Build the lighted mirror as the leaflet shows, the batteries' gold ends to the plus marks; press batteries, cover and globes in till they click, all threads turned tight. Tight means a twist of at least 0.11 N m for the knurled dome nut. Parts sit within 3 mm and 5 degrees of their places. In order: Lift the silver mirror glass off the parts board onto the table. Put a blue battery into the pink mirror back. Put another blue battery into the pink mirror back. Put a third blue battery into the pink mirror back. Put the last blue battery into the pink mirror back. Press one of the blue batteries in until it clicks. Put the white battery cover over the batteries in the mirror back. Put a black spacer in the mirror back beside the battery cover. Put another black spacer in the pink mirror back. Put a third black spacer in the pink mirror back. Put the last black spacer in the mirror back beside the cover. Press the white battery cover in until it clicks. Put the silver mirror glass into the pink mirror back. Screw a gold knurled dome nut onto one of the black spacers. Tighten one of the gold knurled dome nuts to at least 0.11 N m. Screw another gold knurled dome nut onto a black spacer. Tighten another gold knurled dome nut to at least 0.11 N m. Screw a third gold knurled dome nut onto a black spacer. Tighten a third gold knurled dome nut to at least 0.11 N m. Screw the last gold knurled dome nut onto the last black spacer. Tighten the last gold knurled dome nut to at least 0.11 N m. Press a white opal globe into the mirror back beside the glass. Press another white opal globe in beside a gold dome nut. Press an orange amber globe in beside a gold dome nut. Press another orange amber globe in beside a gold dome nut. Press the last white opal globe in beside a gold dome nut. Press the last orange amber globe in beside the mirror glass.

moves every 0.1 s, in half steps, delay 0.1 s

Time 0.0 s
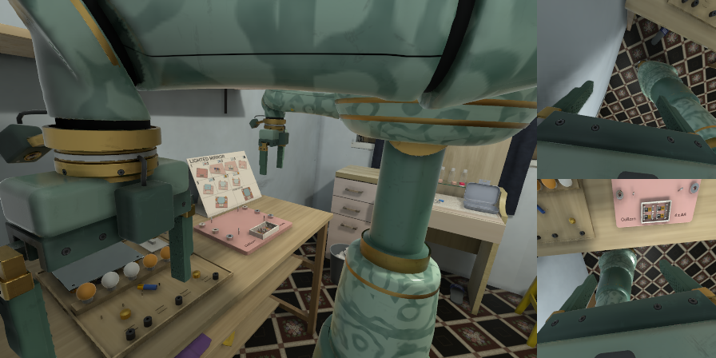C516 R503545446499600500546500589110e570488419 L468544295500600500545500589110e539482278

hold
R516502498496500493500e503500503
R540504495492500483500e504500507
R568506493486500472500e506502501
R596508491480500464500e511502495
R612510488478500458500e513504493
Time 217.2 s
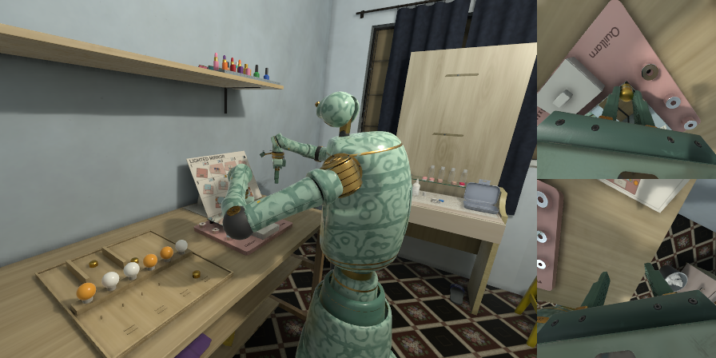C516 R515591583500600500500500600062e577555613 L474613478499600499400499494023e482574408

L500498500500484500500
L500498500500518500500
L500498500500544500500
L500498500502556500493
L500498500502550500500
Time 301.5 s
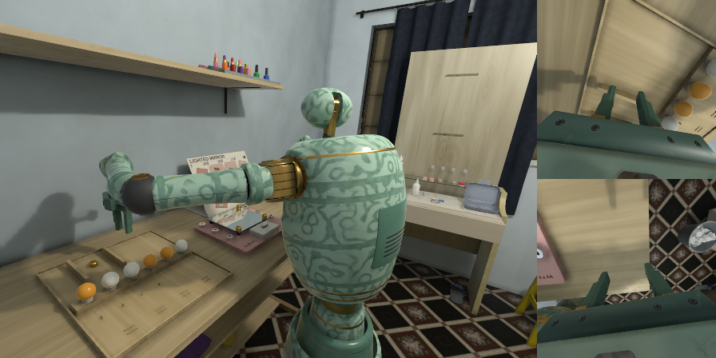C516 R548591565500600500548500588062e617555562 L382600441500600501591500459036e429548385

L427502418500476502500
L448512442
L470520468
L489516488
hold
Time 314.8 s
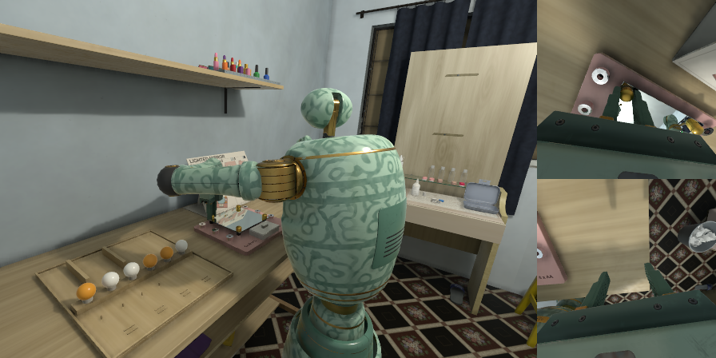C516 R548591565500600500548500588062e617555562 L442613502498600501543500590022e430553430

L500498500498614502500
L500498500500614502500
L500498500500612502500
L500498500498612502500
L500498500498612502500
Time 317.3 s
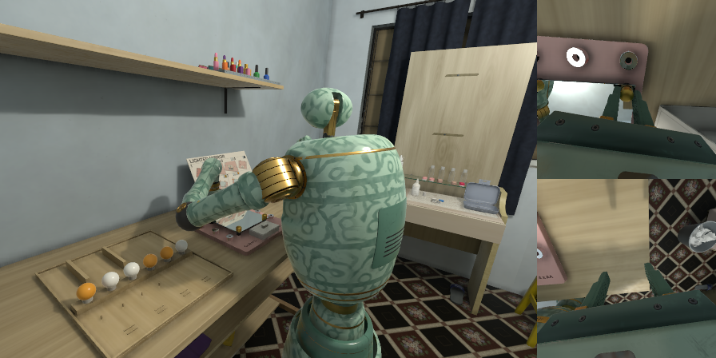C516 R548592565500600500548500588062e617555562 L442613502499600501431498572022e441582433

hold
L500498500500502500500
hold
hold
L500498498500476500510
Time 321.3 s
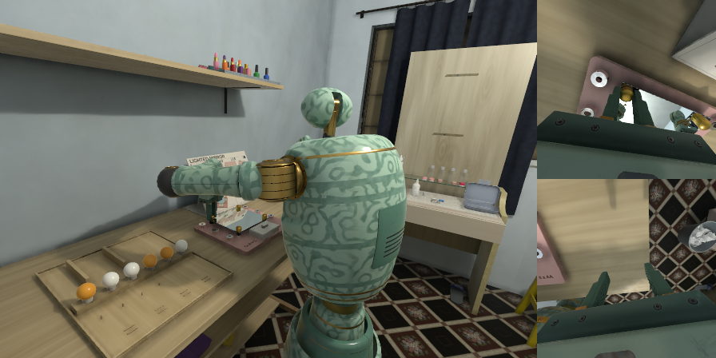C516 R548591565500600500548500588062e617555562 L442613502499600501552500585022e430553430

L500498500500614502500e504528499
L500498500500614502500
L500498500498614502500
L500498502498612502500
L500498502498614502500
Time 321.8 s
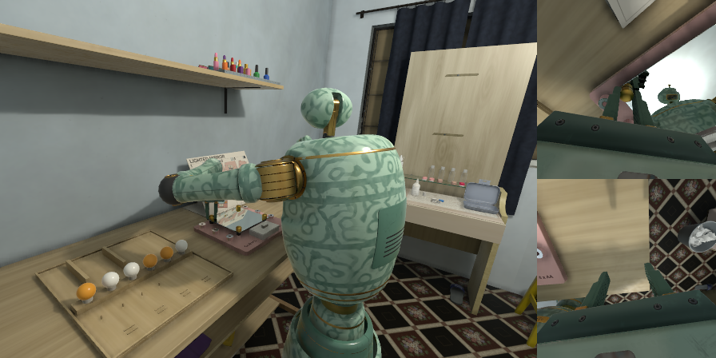C516 R548591565500600500548500588062e617555562 L442613502499600501600501498022e431559429

L500498500500614502500
L500498500500614502500
L502498500500614502500
L502498500500614502500e509526502
L502498500498612502500
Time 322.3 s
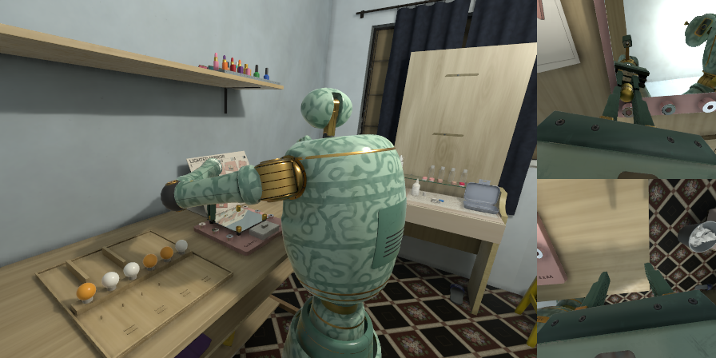C516 R548591565500600500548500588062e617555562 L442613502499600501549502413022e432564429

L502498500500614502500
L502498500500614500500
L502498500500614500500
L502498500500614502500e511524504
L502498500498614502500
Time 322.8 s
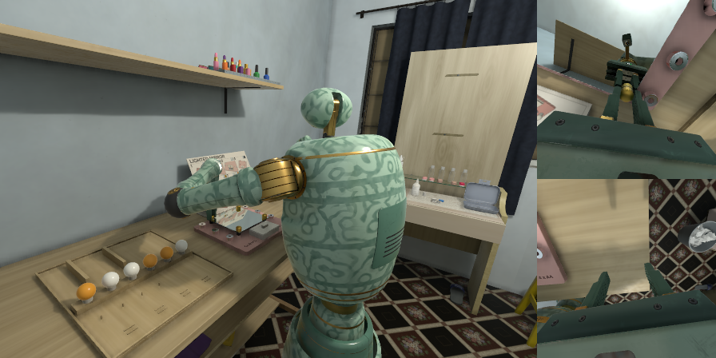C516 R548591565500600500548500588062e617555562 L442613502499600501449500414022e434570430

L502498500498612502500
L502498500498614500500e513524505
L502498500498614500500
L502498500498614502500
L500498500500614502500
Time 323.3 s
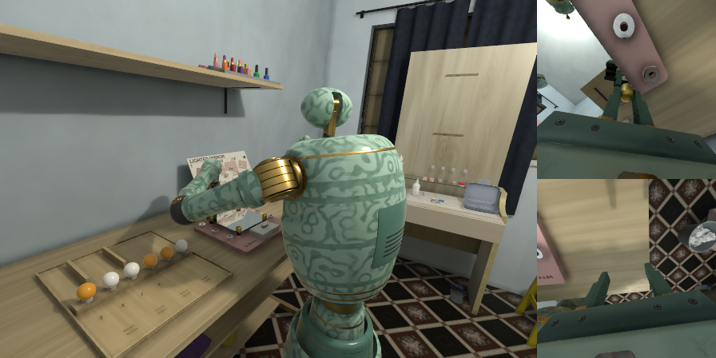C516 R548591565500600500548500588062e617555561 L442613502499600501400499500022e437576431

L500498498500614500500e518528506
L500498498498608502500
L500498500498590502500
L500498500500566502500
L500498500500534500500
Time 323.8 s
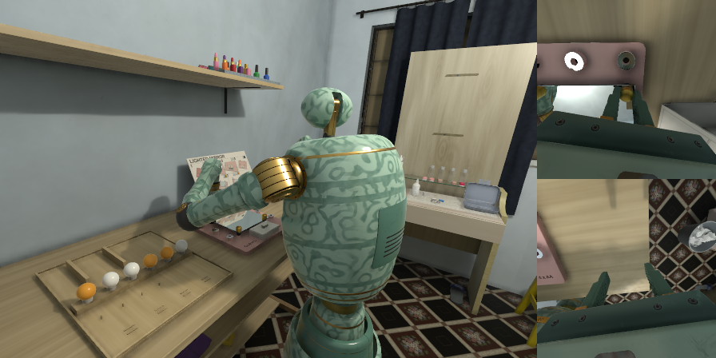C516 R548591565500600500548500588062e617555561 L442613502498600501440498580022e441582433

L500498500500514500500
hold
hold
L500498500502476500510
L500498500502448500508e495494497
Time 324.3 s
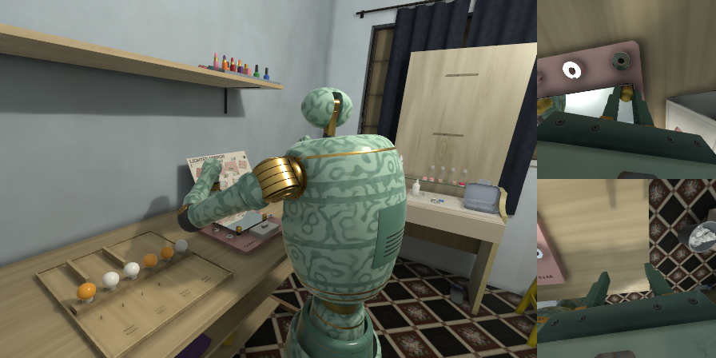C516 R548591565500600500548500588062e617555561 L442613502499600501448499585022e442583433

L500498500500418500500
L502500498500400500500
L500500498502390500500
L500500498502386500500e486480493
L502498500502386500500
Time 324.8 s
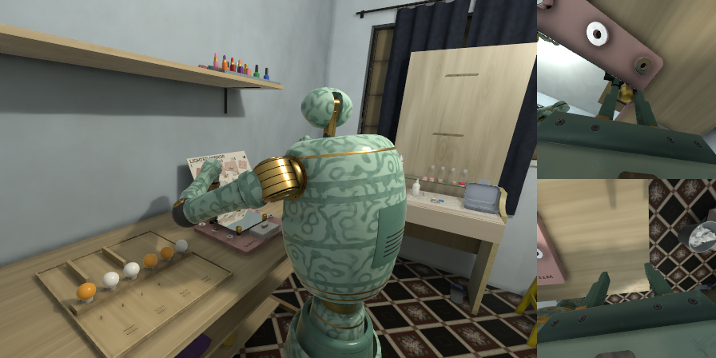C516 R548591565500600500548500588062e617555561 L442613502498600501402498519030e439578431

L502498500502386500500
L500498500502388500500
L500498500502386498500
L500498498502386498500e491482498
L502498498502388500500
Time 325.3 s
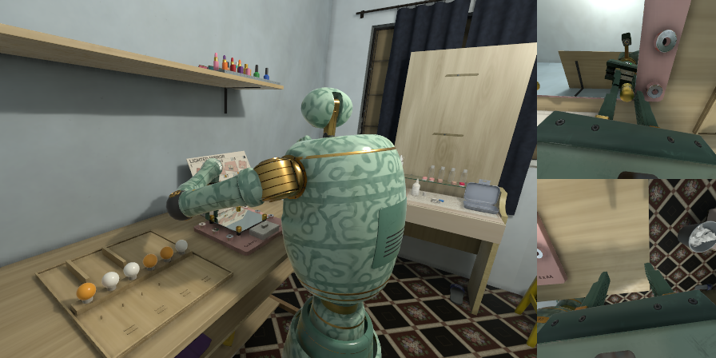C516 R548591565500600500548500588062e617555561 L442613502498600501427500431030e435572430

L502498500502388500500
L500498500500388498500
L500498500500386498500
L502500500502388500500
L502500498502386500500
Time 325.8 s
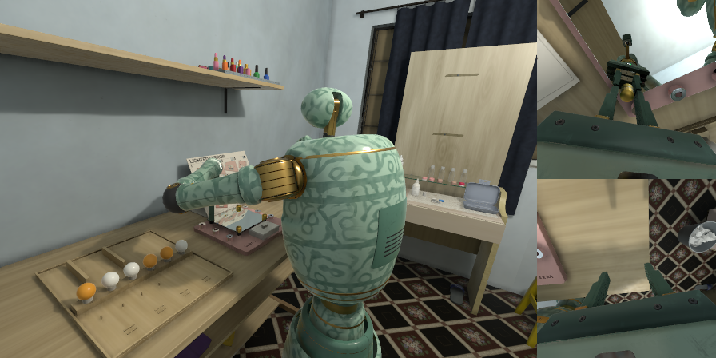C516 R548591565500600500548500588062e617555561 L442613502498600501522501402030e433566430

L500498498502386498500e494486499
L500498500502386498500
L502500500500388500500
L502498500500388500500
L502498498502386498500
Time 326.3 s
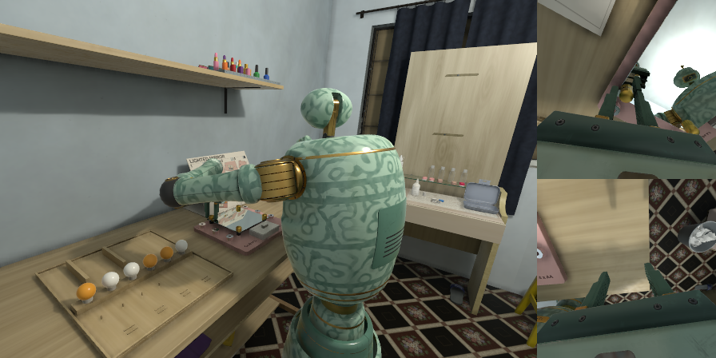C516 R548591565500600500548500588062e617555562 L442613502498600501598502480030e431562430

L500498500502386498500
L500498500502388500500
L500498500502388500500
L500498498502386500500
L500498498502386498500
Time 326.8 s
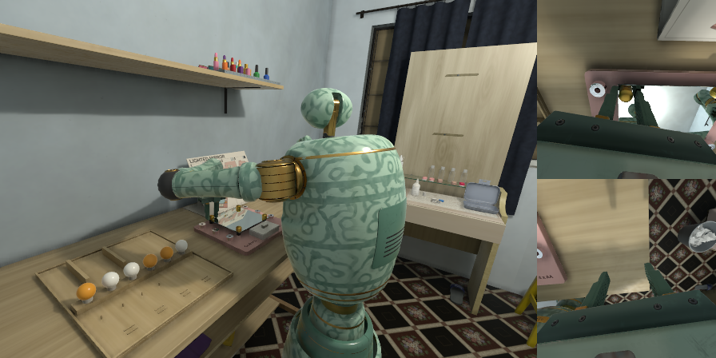C516 R548591565500600500548500588062e617555562 L442613502498600501567500574030e430556430

L502500500502390498493
L502498500500410500500e500490502
L502498500500438500493
L500498500502488500500
L500498500500536500493
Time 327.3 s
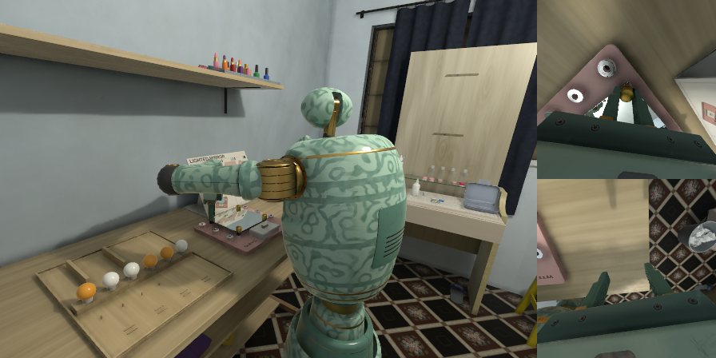C516 R548591565500600500548500588062e617555562 L442613502498600501498499600022e430552430

L500498500500576500500
L500498500500600500500
L500498500500612500500
L500498500498614502500
L500498500498616502500
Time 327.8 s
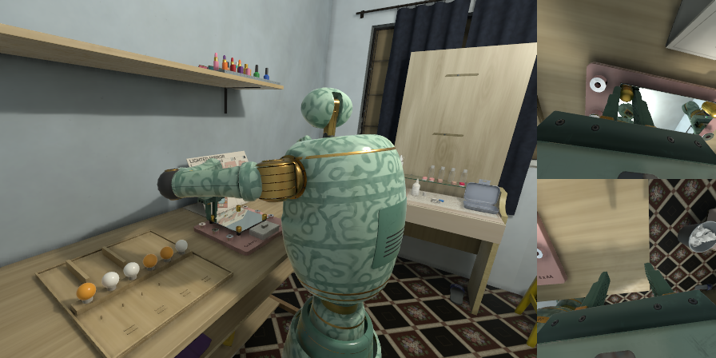C516 R548591565500600500548500588062e617555561 L442613502499600501560500580022e430555430

L500498500498612502500
L500498500500614500500
L502498500498614500500
L502498500498614502500
L502498502500612502500e506526501
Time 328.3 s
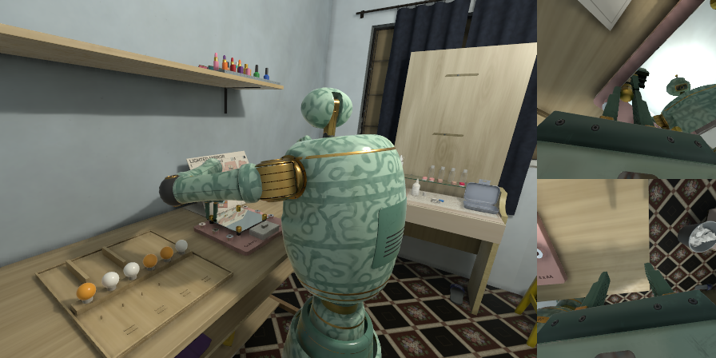C516 R548591565500600500548500588062e617555561 L442613502499600501597501478022e431560429

L502498502500614502500
L502498500500614502500
L502498500500614502500
L502498500500614502500
L502498500500614502500
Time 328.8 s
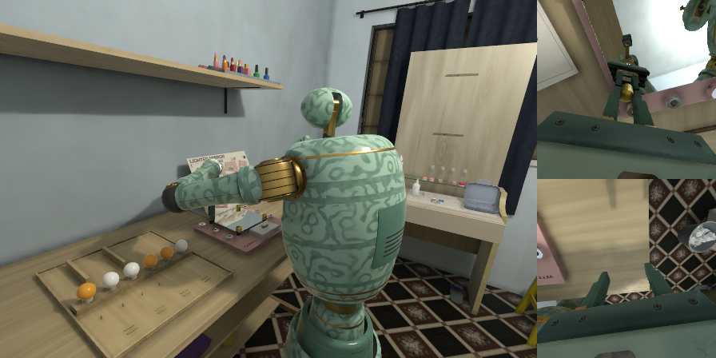C516 R548591565500600500548500588062e617555562 L442613502499600501529501404022e432566429

L502498500500612502500e511526504
L502498500498612500500
L502498500498614500500
L502498500500614500500
L502498500500616502500
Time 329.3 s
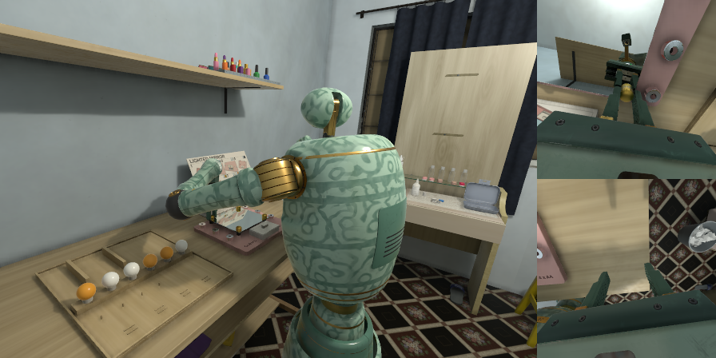C516 R548591565500600500548500588062e617555561 L442613502499600501433500426022e435572430

L502498500500614502500e513526505
L502498500498612500500
L502498500498614500500
L500498500498614502500
L500498500500614502500e518528506
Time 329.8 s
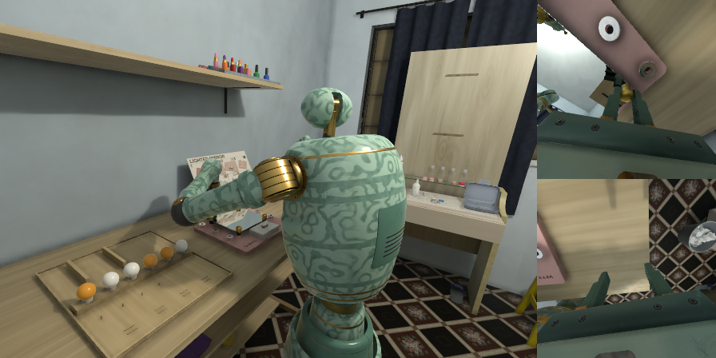C516 R548591565500600500548500588062e617555562 L442613502499600501402499521022e438577431

L500498500500610502500
L500498500500592502500
L500498500500566502500e514518507
L500498500500536502500
hold
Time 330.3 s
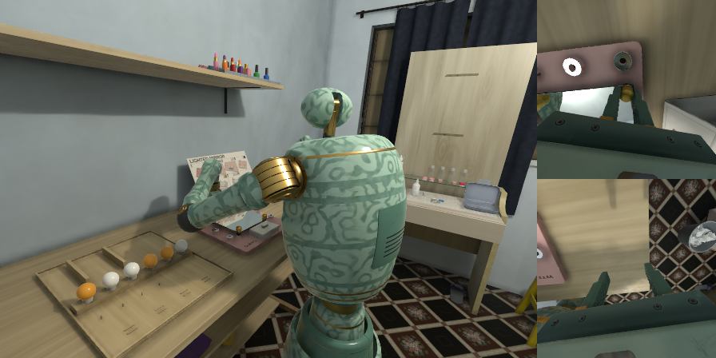C516 R548591565500600500548500588062e617555562 L442613502499600501447498585022e442583433

L500498500500502500500
hold
hold
L500498500500478500510
L500498500500452500509
L500500498502426500500
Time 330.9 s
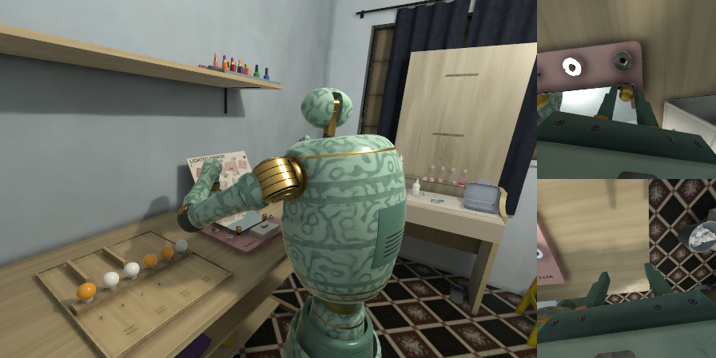C516 R548591565500600500548500588062e617555562 L442613502499600501444498583032e442583433

L502500498502406500500e488484492
L502498500502396500500
L500498500502394500500
L500498500502394498500
L500498498502396498500e489482496
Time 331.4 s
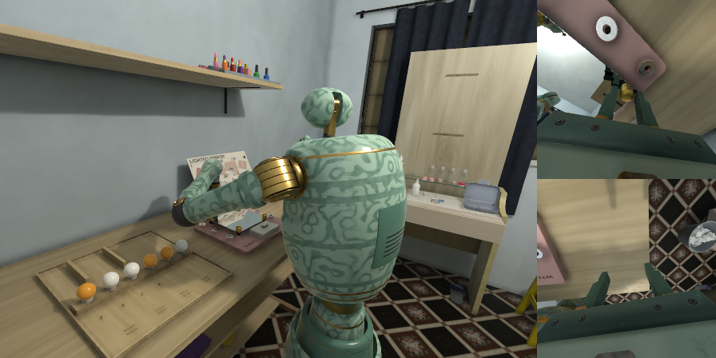C516 R548591565500600500548500588062e617555561 L442613502498600501401498514031e438578431

L502498498500394500500
L502500500500396500500
L500498500502396500500
L500498498502394500500
L502498498502394498500
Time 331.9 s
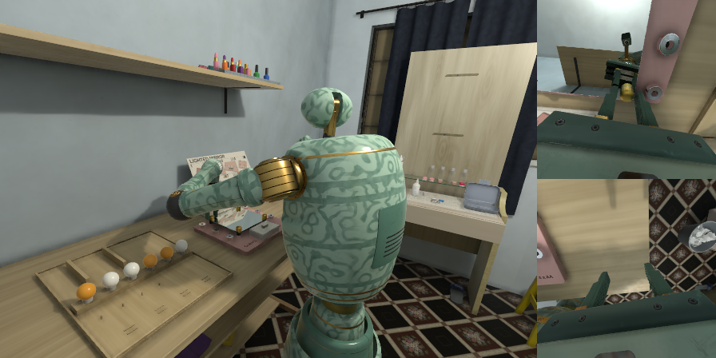C516 R548591565500600500548500588062e617555562 L442613502498600501439500420031e435572430

L500498500502394498500e494486499
L500500500500396500500
L502500500500394500500
L502498498502394500500
L500498498502394500500
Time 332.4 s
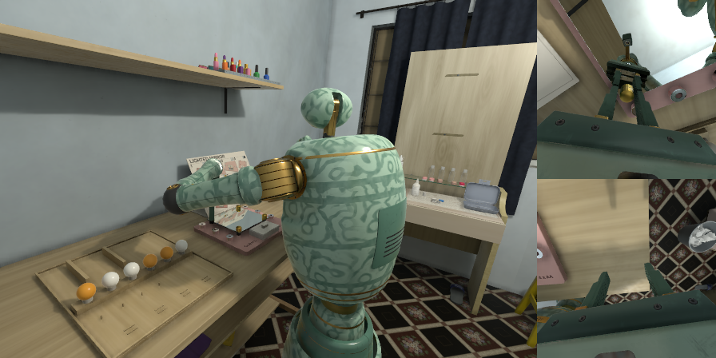C516 R548592565500600500548500588062e617555562 L442613502498600501522501403031e433567430

L500498500502394498500
L500500500502394498500
L500498500502396500500
L502498500500396500500
L502498500500394498500e498486500
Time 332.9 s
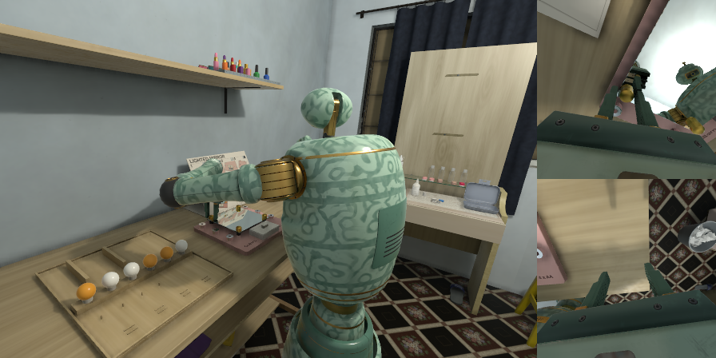C516 R548591565500600500548500588062e617555562 L442613502498600501593502463031e431562429

L500498500502398498493
L502500498502416500500
L502498498500444500493
L502498500500490500500
L502498500500536500500
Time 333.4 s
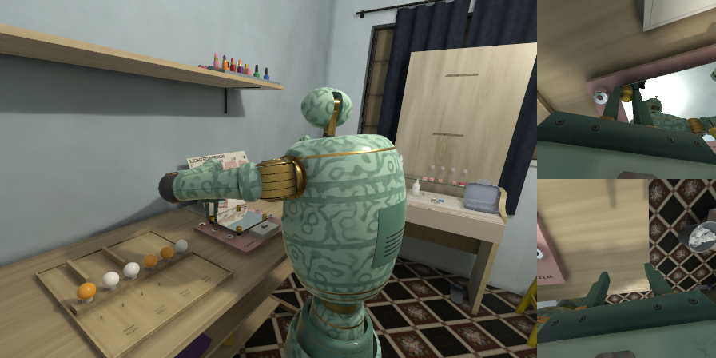C516 R548591565500600500548500588062e617555561 L442613502498600501591501541021e430558430

L502498500500574500500
L502498500500598500493
L502498500498610500500
L502498500498610500500
L500498500500610500500
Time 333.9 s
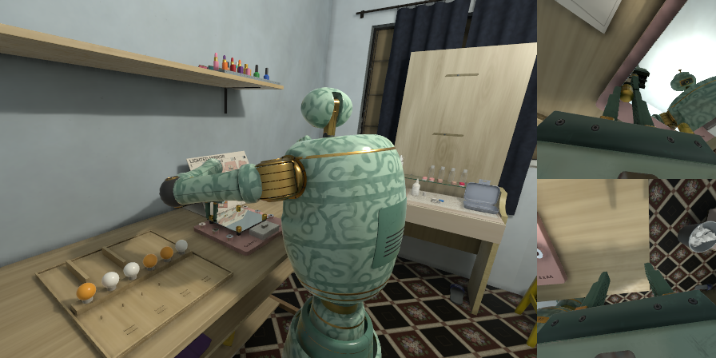C516 R548591565500600500548500588062e617555561 L442613502498600501597502476021e431561429

L500498500500612502500e506526501
L500498500500610502500
L500498500500610502500
L500498500498610502500
L500498500498612502500
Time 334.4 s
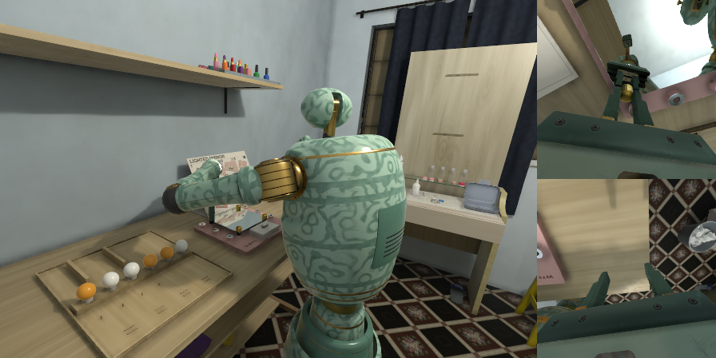C516 R548591565500600500548500588062e617555562 L442613502499600501521501402021e433567429

L500498500500610500500
L500498500500610500500e511526504
L500498500498612502500
L500498500500610502500
L500498500500610502500
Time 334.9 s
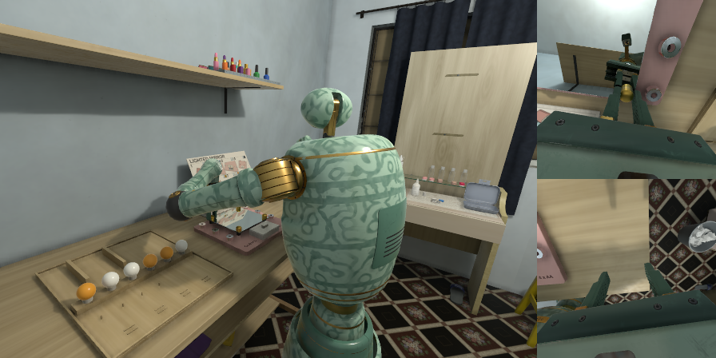C516 R548591565500600500548500588062e617555562 L442613502499600501428500431021e435572430

L500498500498610502500e513524505
L500498500498612502500
L500498500498608500500
L502498500500592500500
L500498498500566500500
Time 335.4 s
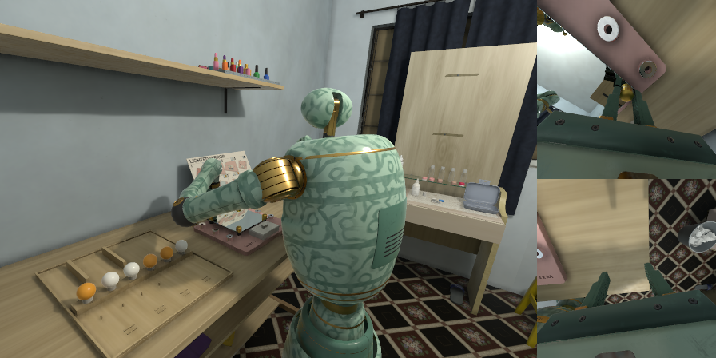C516 R548591565500600500548500588062e617555562 L442613502499600501402498521022e438578431

L500498498500536500500
hold
hold
hold
L500498500500532502500
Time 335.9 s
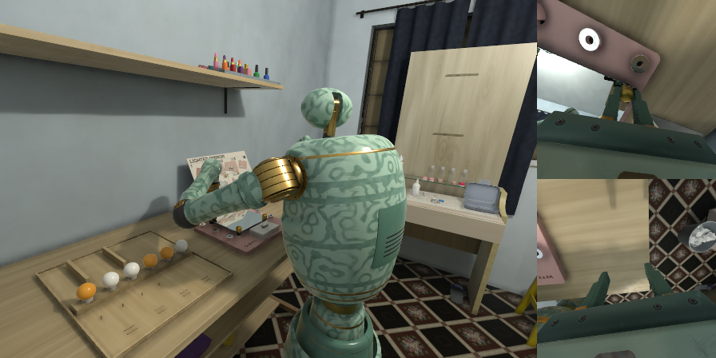C516 R548591565500600500548500588062e617555562 L442613502499600501409499542021e439580431

L500498500500558502500e513518505
L500498500500544500500
L500500500500518500500
hold
hold
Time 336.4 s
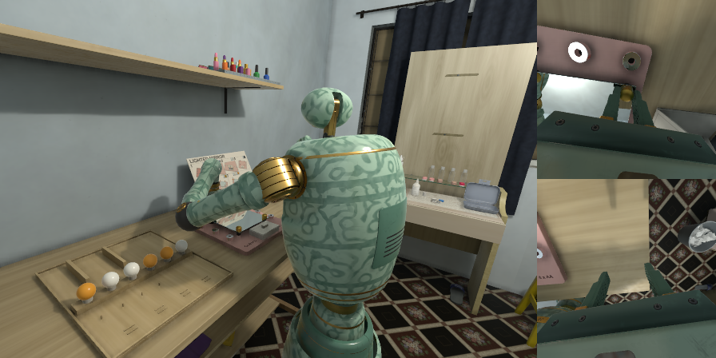C516 R548591565500600500548500588062e617555562 L442613502499600501424498565021e441582432

L500500498500502502510
L500500498500502502509
hold
L502498500
L502496500500494500500
L500488500500464500500
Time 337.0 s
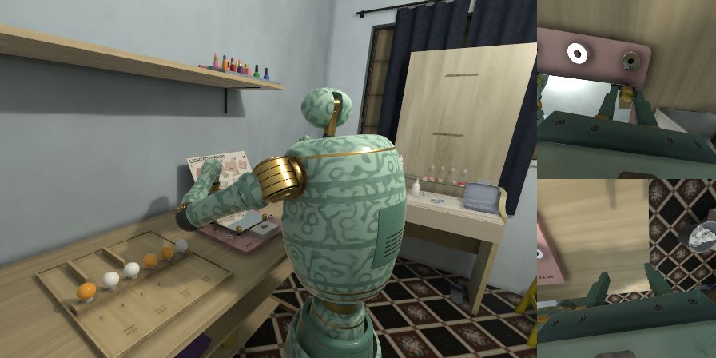C516 R548591565500600500548500588062e617555562 L442613502498600501425498566030e441582432

L500478500500432500500
L500474498500416500500
L502472498500420500500
L500472498500448500500
L500470498500480498500
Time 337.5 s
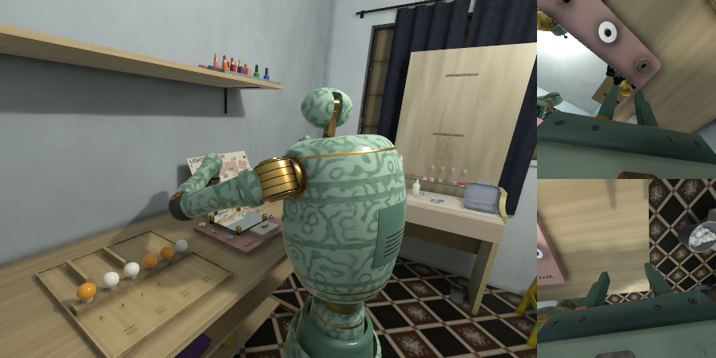C516 R548591565500600500548500588062e617555562 L442608502497600500401497511030e436573432

L496466491500494498500
L489464478500492500504
L476476456500474500500
L465490436500454500505
L459498425500434500500e479486425
